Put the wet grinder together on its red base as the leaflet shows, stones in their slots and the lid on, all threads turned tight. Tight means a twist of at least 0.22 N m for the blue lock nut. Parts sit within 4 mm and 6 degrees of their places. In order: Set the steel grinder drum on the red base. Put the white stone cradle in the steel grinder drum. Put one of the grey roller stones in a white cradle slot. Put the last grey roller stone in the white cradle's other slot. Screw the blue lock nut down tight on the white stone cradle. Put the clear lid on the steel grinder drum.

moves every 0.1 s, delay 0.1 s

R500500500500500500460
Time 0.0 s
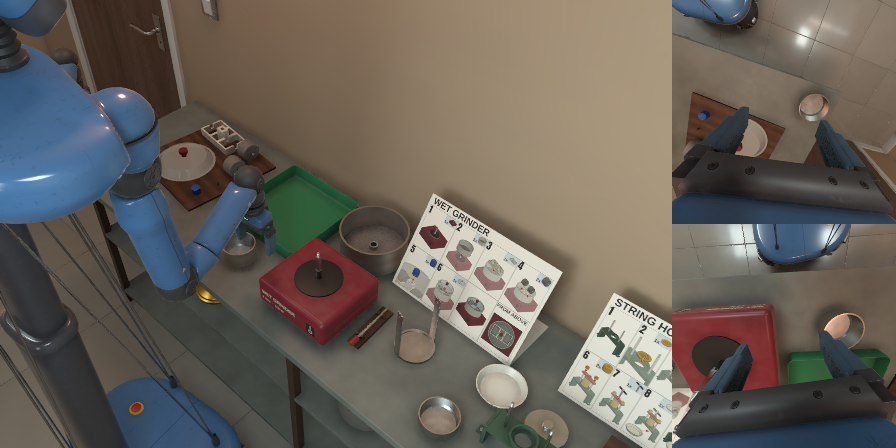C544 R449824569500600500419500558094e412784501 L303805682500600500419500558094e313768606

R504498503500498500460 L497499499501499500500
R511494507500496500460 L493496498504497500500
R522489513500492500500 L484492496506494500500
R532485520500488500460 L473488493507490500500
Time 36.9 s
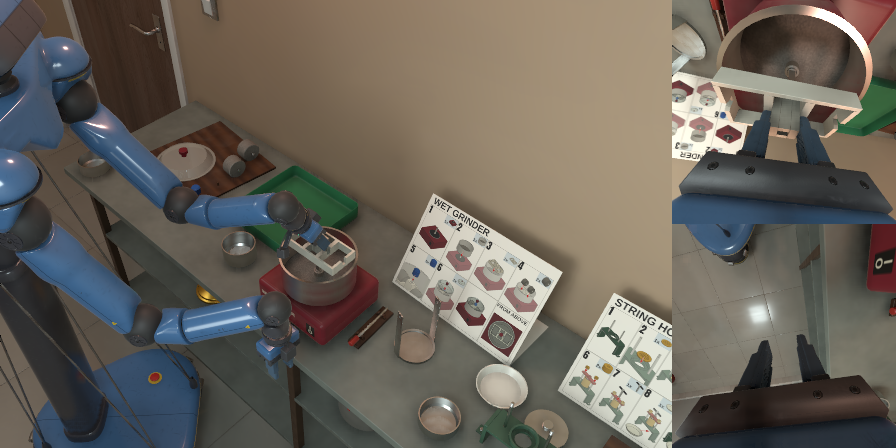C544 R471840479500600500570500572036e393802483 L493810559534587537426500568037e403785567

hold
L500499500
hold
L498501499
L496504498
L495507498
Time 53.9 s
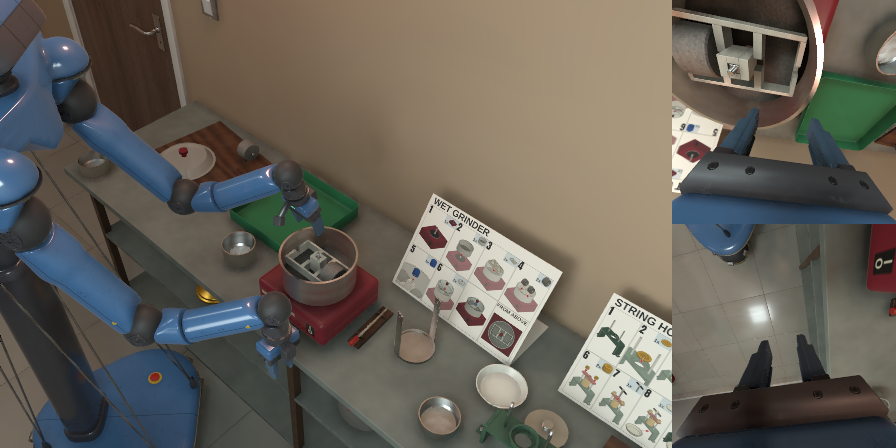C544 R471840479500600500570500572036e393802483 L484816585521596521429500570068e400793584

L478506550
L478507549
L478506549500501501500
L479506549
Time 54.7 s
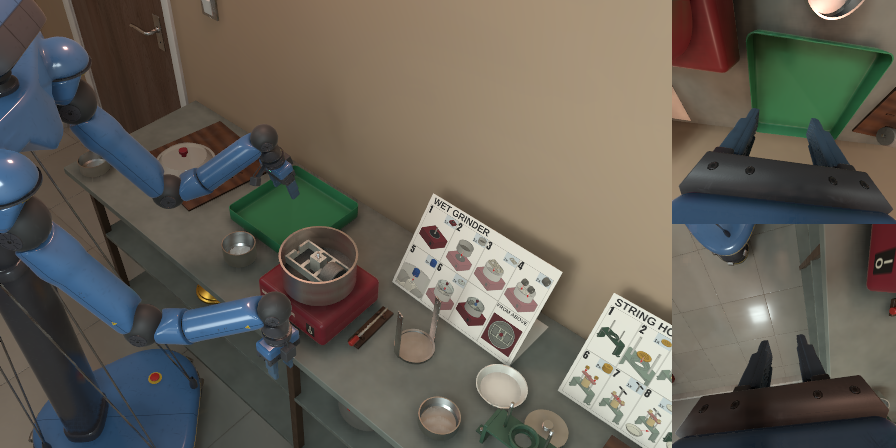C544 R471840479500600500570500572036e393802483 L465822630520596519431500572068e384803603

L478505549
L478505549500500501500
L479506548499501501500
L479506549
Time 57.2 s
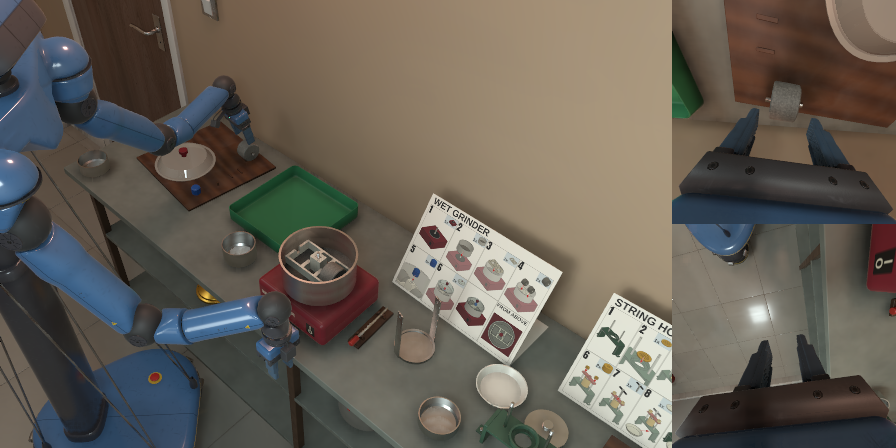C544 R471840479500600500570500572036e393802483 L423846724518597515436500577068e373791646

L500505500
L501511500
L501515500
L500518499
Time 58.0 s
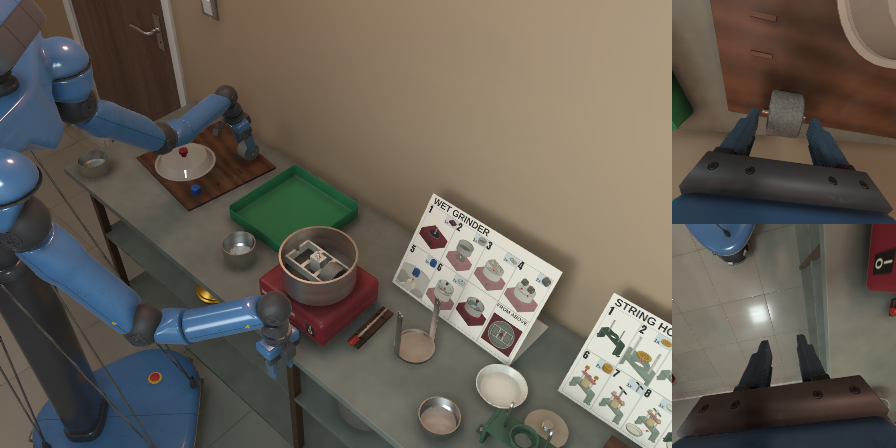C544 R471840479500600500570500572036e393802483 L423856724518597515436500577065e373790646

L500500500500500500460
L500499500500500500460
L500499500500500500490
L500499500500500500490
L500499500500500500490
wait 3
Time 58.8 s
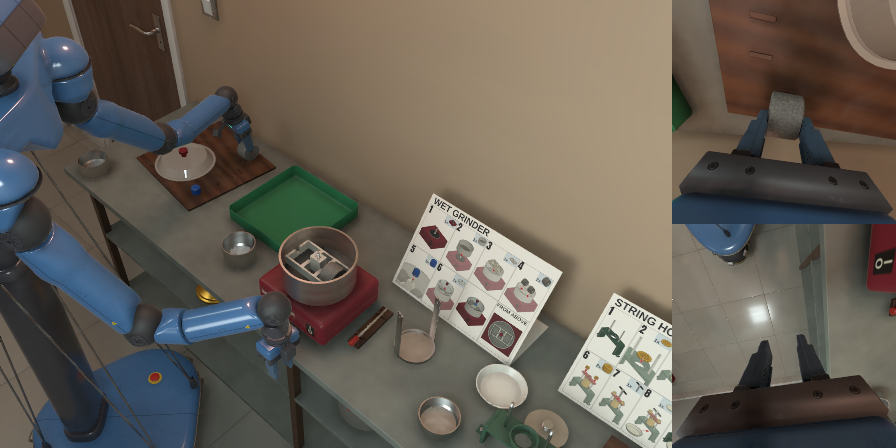C544 R471840479500600500570500572036e393802483 L423856724518597515436500577045e373790646

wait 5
L500490500
L500479500
L501464499
L501452495501500500500
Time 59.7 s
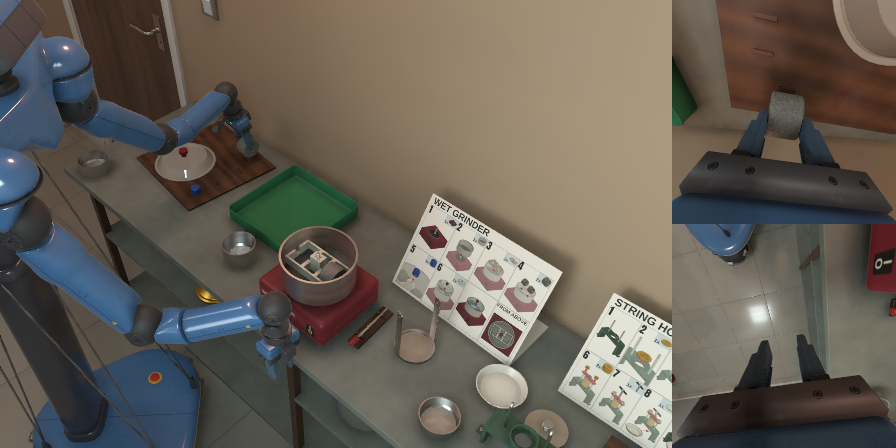C544 R471840479500600500570500572036e393802483 L424848724518597515436500577045e373791646

L502446492
L504446488
L507447483501500499500
L509450478502500498500
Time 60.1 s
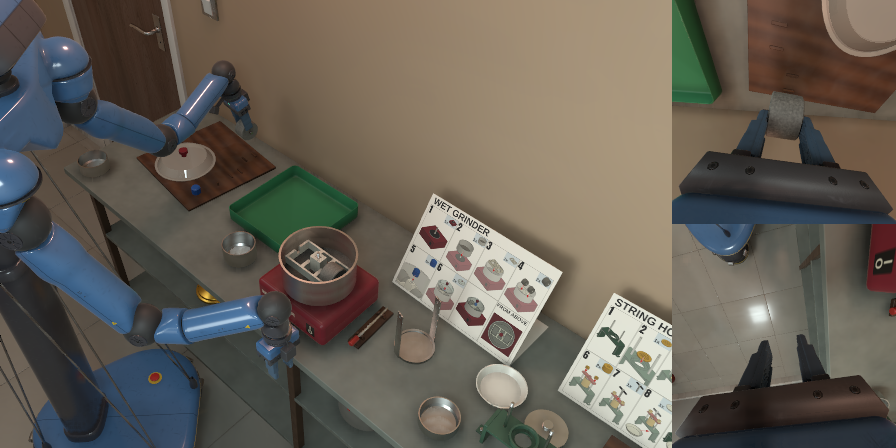C544 R471840479500600500570500572036e393802483 L425825719518597516436499577045e374791644

L511455472504499497500
L513459467505499495500
L515465461506499494500
L517471457506499493500
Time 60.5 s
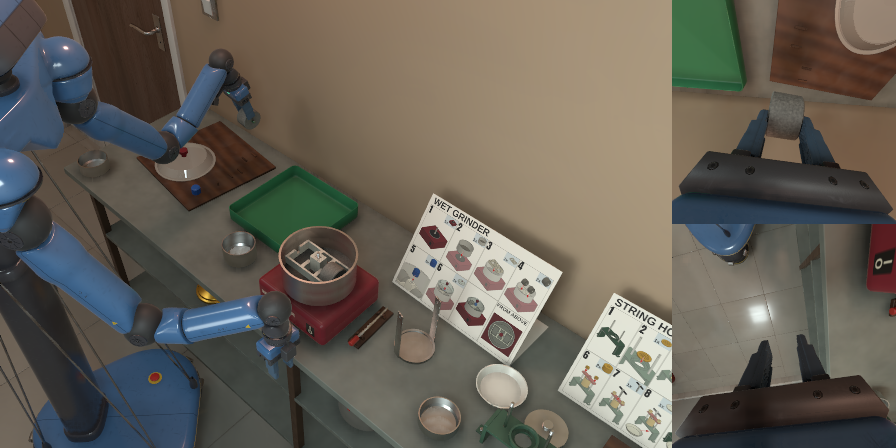C544 R471840479500600500570500572036e393802483 L431807705524594524434498576045e376795637

L518478454506500493500
L519484452505500493500
L520490450503499493500
L519494449502499494500
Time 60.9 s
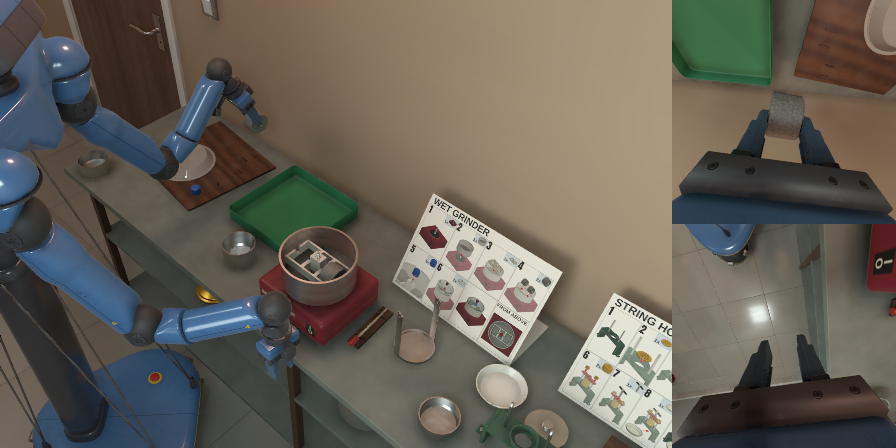C544 R471840479500600500570500572036e393802483 L438801687532590530434499575045e376800628

L519497449500500496500
L519499449499500497500
L518499449499500497500
L518500448499500497500
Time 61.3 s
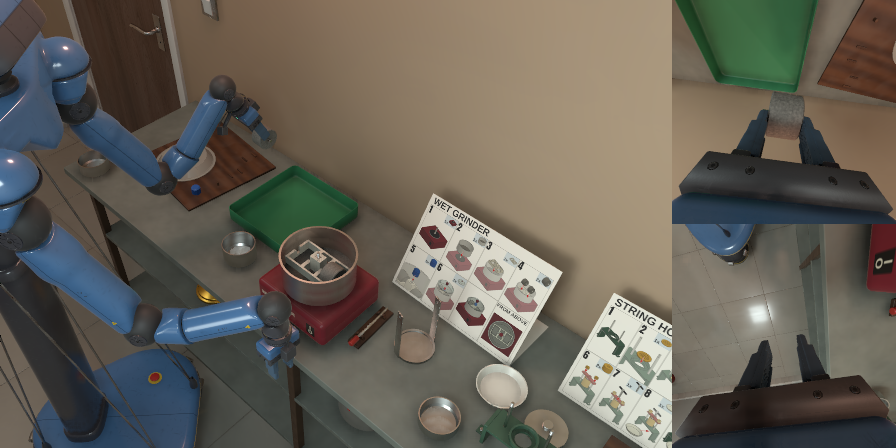C544 R471840479500600500570500572036e393802483 L448800661537588530433503574045e377805614

L518500449499500497500
L518500449498500497500
L518499449498500497500
L517500449498500497500
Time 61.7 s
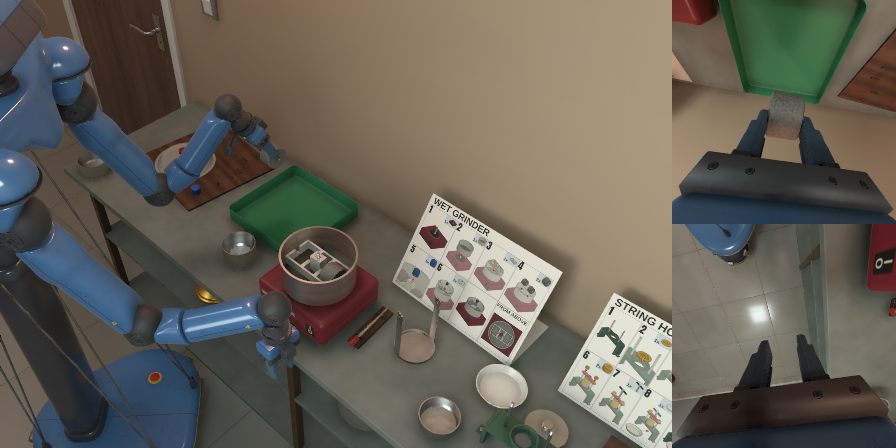C544 R471840479500600500570500572036e393802483 L455801641540587529433507574045e377806607

L517500449
L518500449498500498500
L518500449498499498500
L517500450498499499500
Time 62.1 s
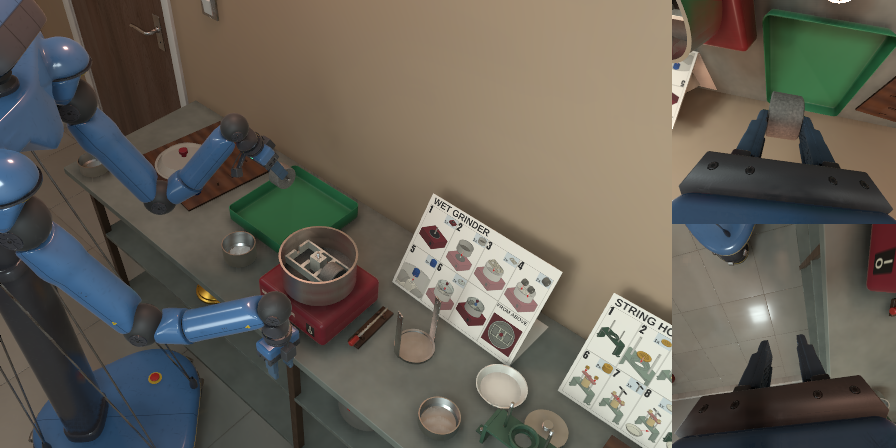C544 R471840479500600500570500572036e393802483 L464802615542587527432511573045e381805596

L517499449
L517500449498500500500
L517500450498499501500
L517500450499499502500
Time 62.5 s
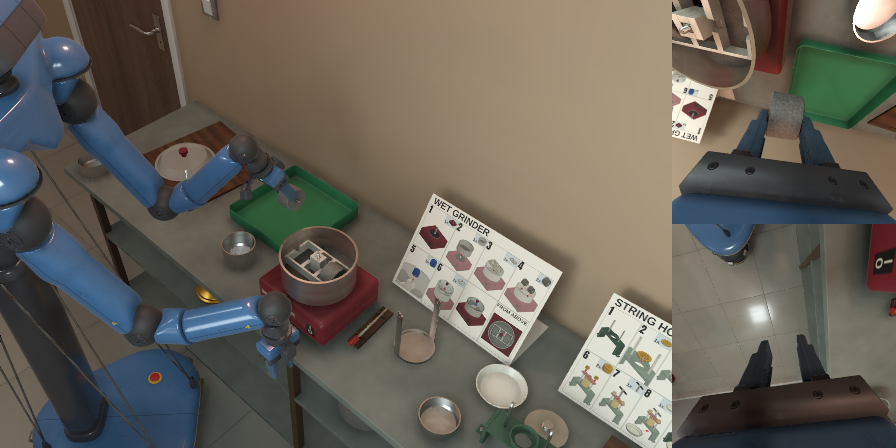C544 R471840479500600500570500572036e393802483 L471803596542587525432512572045e385803589

L517500449499499502500
L516501451499499502500
L513509458500499502500
L510519466501499503500
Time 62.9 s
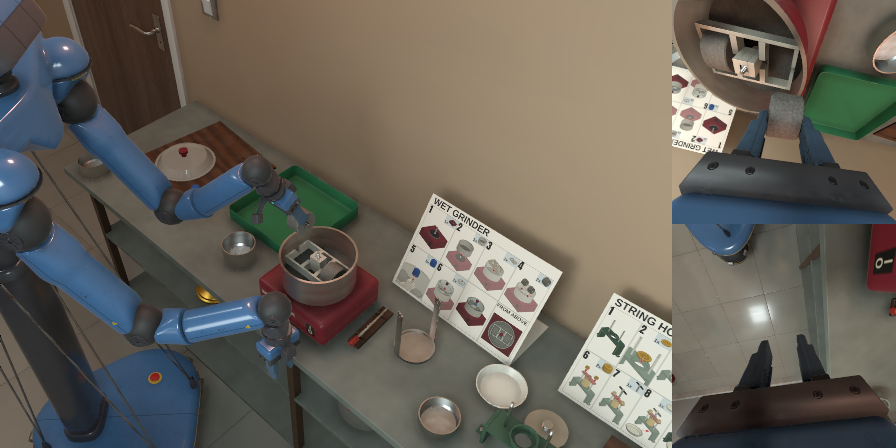C544 R471840479500600500570500572036e393802483 L479806572537589525429509570045e394796577

L505523480501499505500
L500521493501499507500
L498514500501499506500
L498507501501500504500
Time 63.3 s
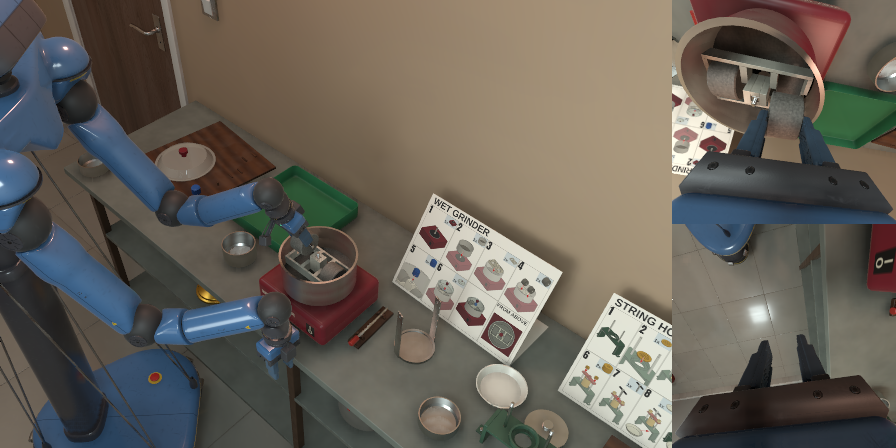C544 R471840479500600500570500572036e393802483 L481815566528592528428501569045e396794574

hold
hold
L499498500
hold
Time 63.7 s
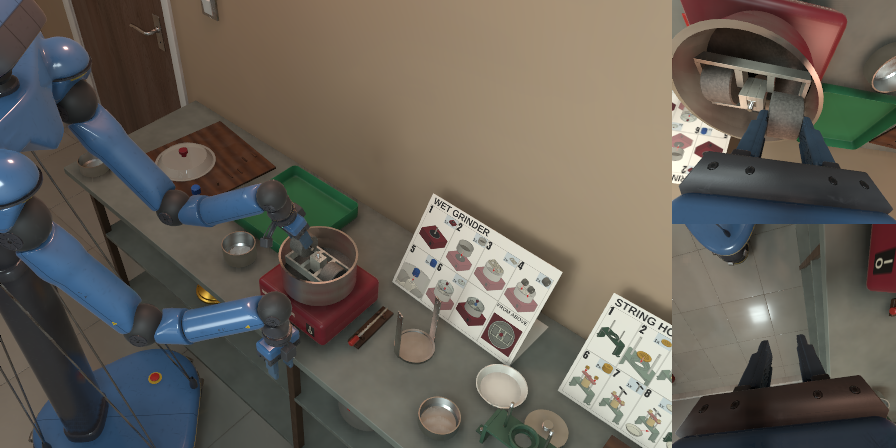C544 R471840479500600500570500572036e393802483 L480816566526592528428500569045e396794574

hold
hold
L499505501
L499511501
L499516501
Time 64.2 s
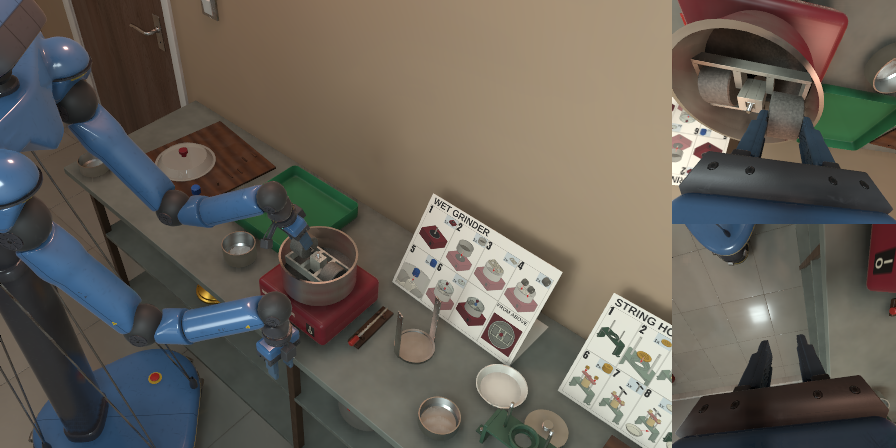C544 R471840479500600500570500572036e393802483 L480818566526592528428500569045e396794574

L500517500
L499516500
L499514500
L499510500
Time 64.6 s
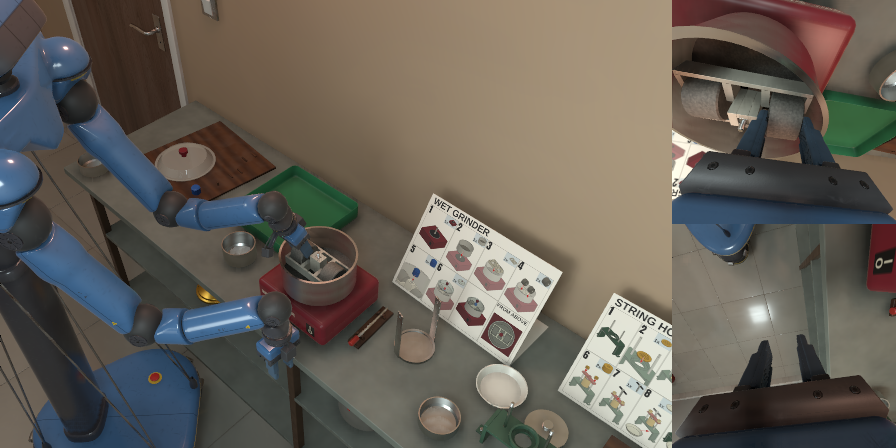C544 R471840479500600500570500572036e393802483 L481826567526592528428500569045e393796575

L499506500
hold
hold
hold
hold
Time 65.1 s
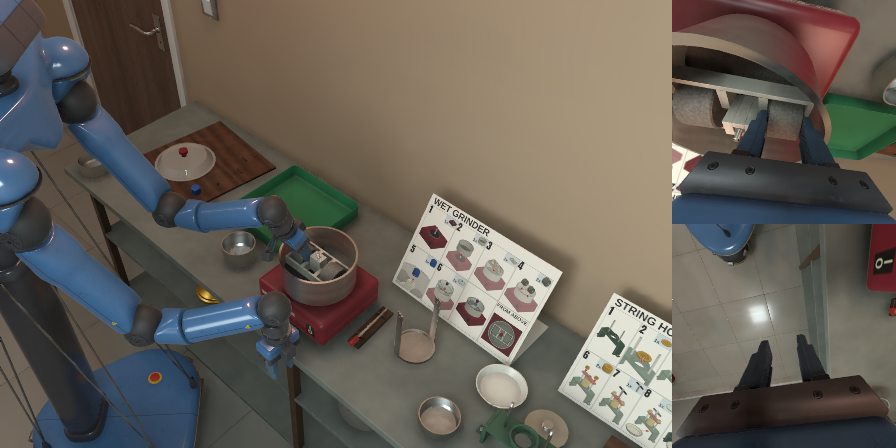C544 R471840479500600500570500572036e393802483 L481829567527592528428500569045e392797576

L500501500500499500510
L500501500500499500504
hold
R500500500
L499499500
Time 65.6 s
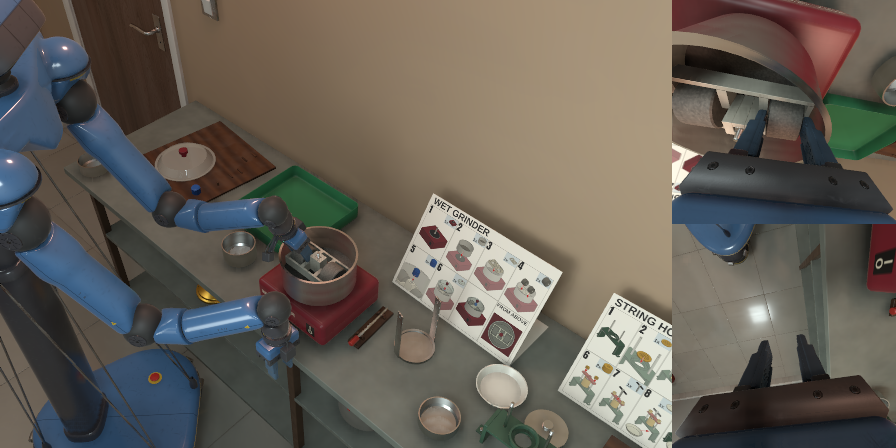C544 R471840479500600500570500572036e393802483 L481829567526592528427500569052e393797576

L500492500500501499500
L500482500499501498500
L498472503499500497500
L494467508499498497505
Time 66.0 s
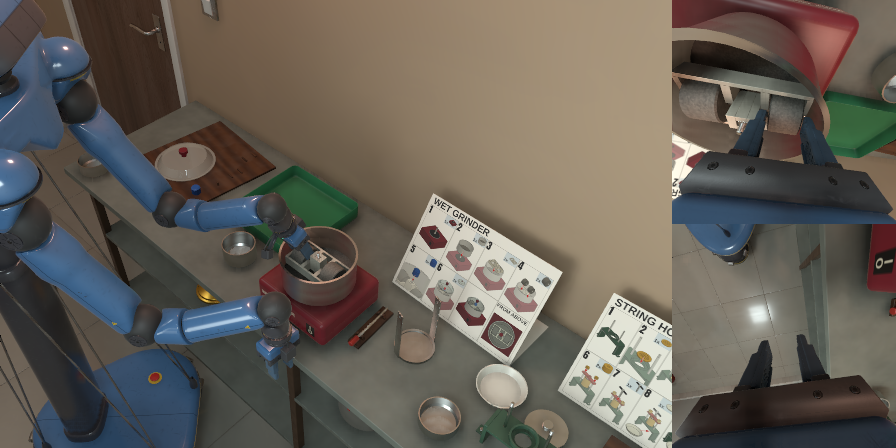C544 R471840479500600500570500572036e393802483 L480824567528592527428502569049e393797576

L485476517498496497500
L476490528497494497500
L470502535497492498500
L467509538496490498500
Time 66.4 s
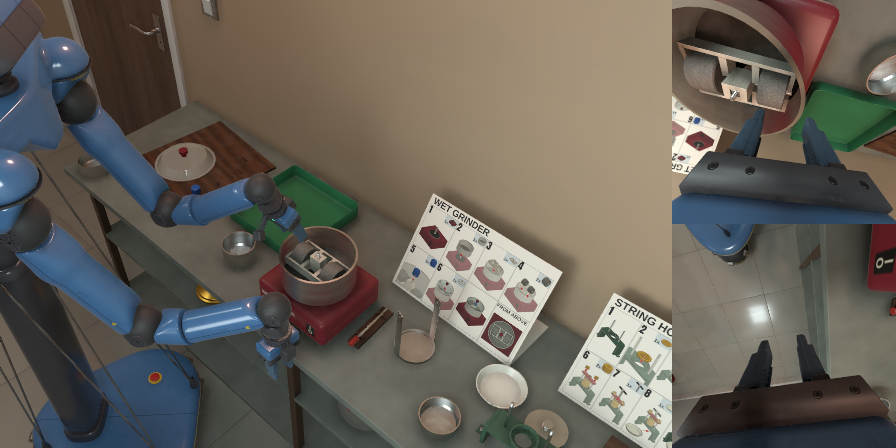C544 R471840479500600500570500572036e393802483 L473815576531591526423508564054e386802581

L466511539496490498500
L467511539497490498500
L467511539497490499500
L466512539497490499500
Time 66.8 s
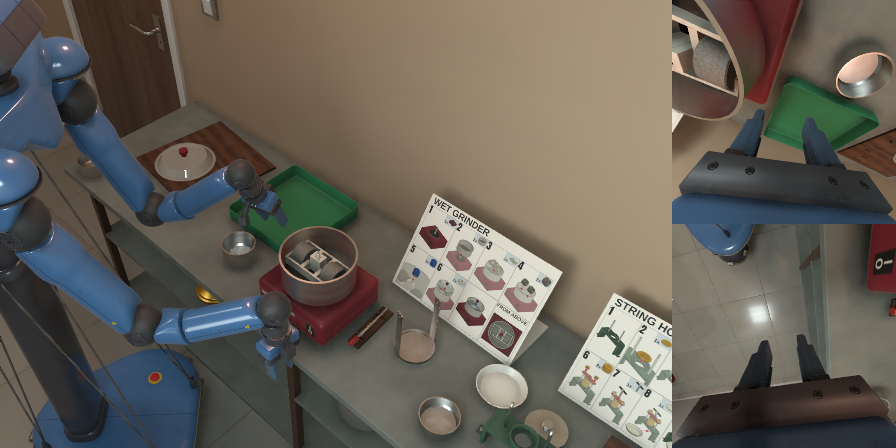C544 R471840479500600500570500572036e393802483 L458820593530592525415514551054e371809590

L466512539497490500500
L466511539497490501500
L466511539497490502500
L466511538497490502500
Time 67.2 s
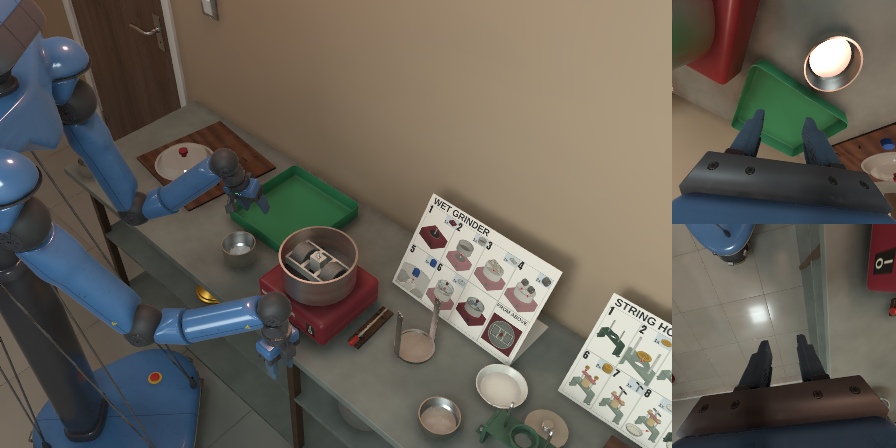C544 R471840479500600500570500572036e393802483 L443825611526593524408517536054e358813594

L465511538497490503500
L465512539497490504500
L466511538497489503500
L466511538497489503500
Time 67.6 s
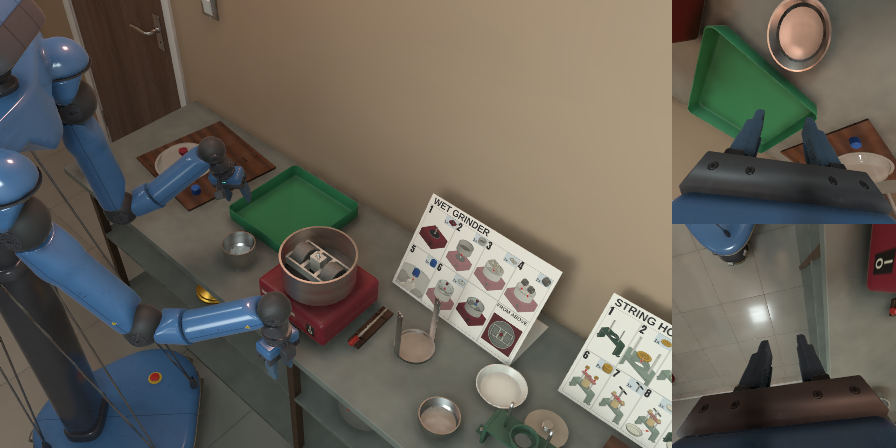C544 R471840479500600500570500572036e393802483 L429830626520595523404514523054e350813595

L466511538497490503500
L466511538496490503500
L465512538496489503500
L466512538496489503500
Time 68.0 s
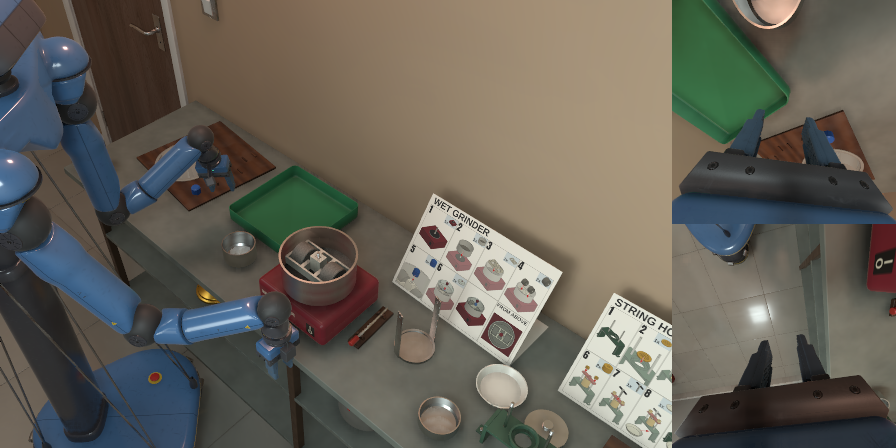C544 R471840479500600500570500572036e393802483 L412836645512598519401511504054e345814595

L466511539496490502500
L466511539496490502500
L466511538495490502500
L467512537495490502500
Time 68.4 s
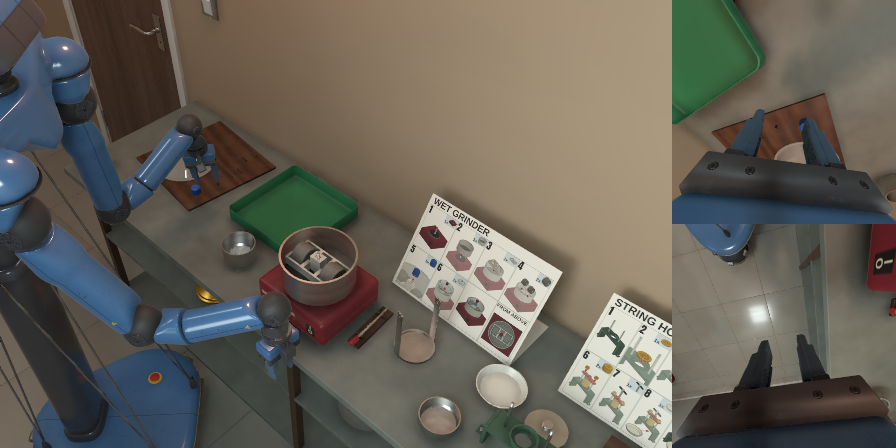C544 R471840479500600500570500572036e393802483 L396841662506599513401508487054e346814599

L471518534495491502500
L477524528496493501500
L486528517496495502500
L494528507497498502500
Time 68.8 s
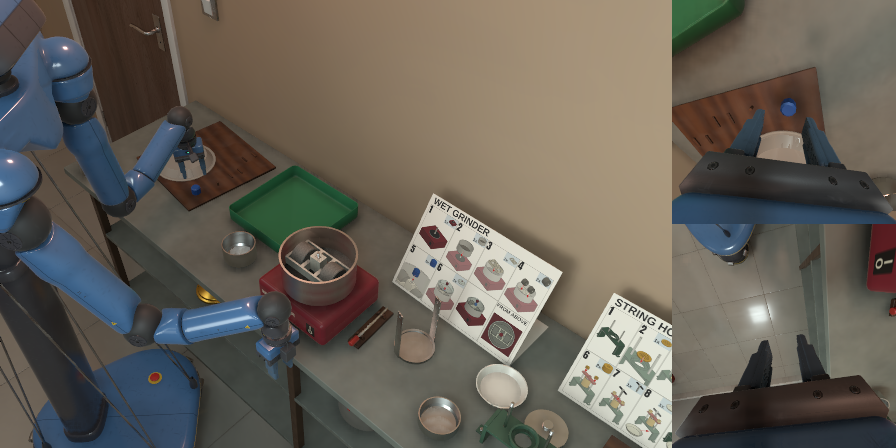C544 R471840479500600500570500572036e393802483 L384850676503600505403505474054e348813604

L498520501497500502500
L499511499497500502500
L500504499
hold
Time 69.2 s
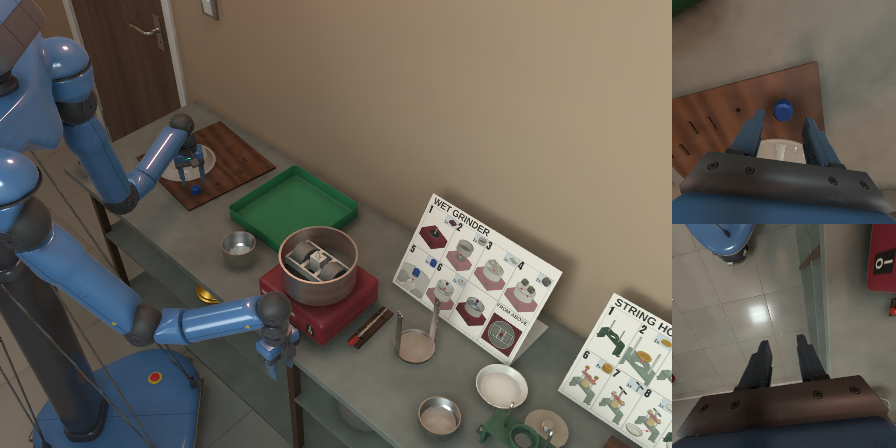C544 R471840479500600500570500572036e393802483 L383858676500600500404500473054e348813605

L500499500500500500500
hold
L500501500
L501506500
L501512500
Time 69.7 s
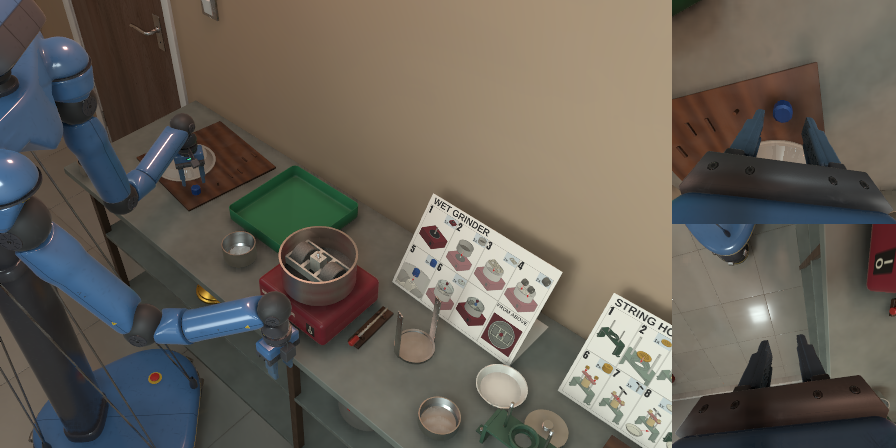C544 R471840479500600500570500572036e393802483 L383858676500600500404500473054e348813605

L501517500
L500520500
L500517500
L500511500500501500460
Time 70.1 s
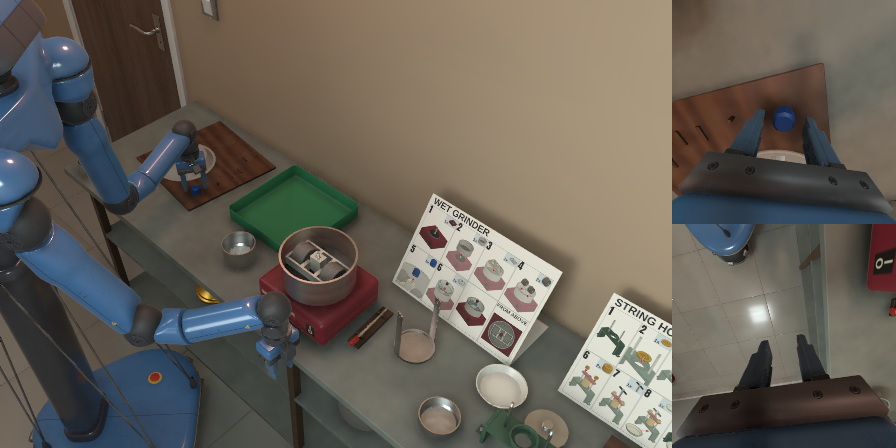C544 R471840479500600500570500572036e393802483 L384865676500600500404500473054e348813605

L500505500500501500460
L500502500500500500460
hold
L500500500500500500462
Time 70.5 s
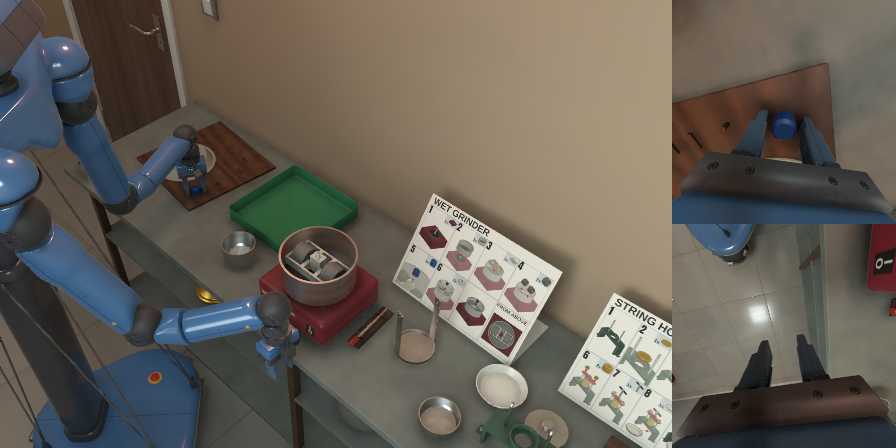C544 R471840479500600500570500572036e393802483 L384869676500600500403500474032e348813605

hold
hold
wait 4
L500490500
L500479500502500499500
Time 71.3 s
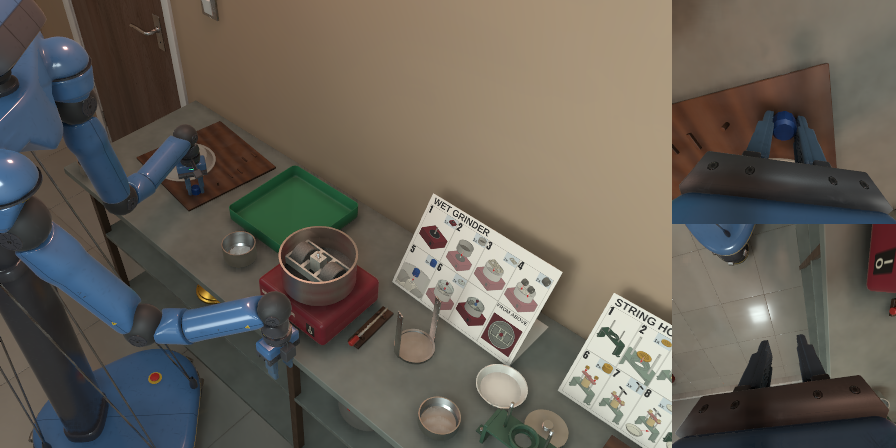C544 R471840479500600500570500572036e393802483 L384868676500600500403500474031e348813605

L502466499504499498500
L506456495505499497500
L513453489506498496500
L519455482506496495500
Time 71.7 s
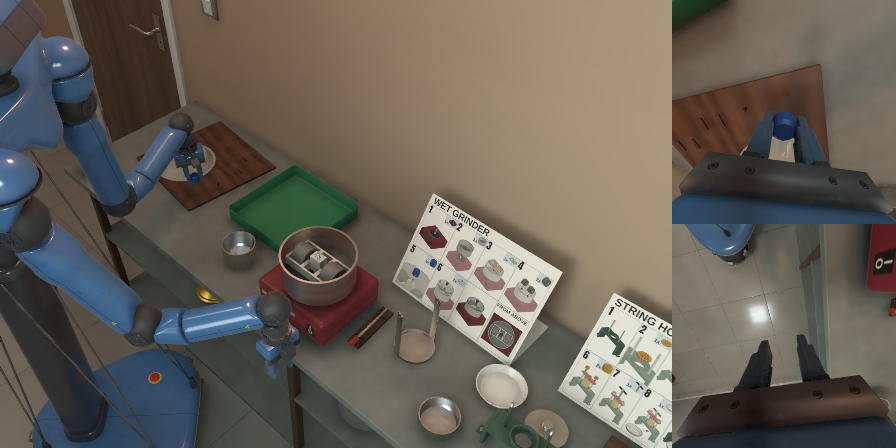C544 R471840479500600500570500572036e393802483 L386852675504600507404506473031e347813603

L526463474505494494500
L532472467503494494500
L536480463501493494500
L537487461499493493500
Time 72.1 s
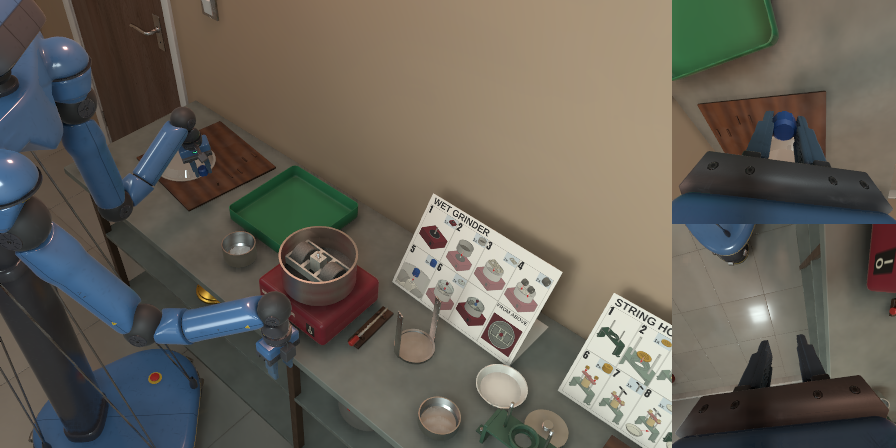C544 R471840479500600500570500572036e393802483 L400836660512598515408517464031e346814598

L538490461498493493500
L539490460497493493500
L538490459496493493500
L538490459496493494500
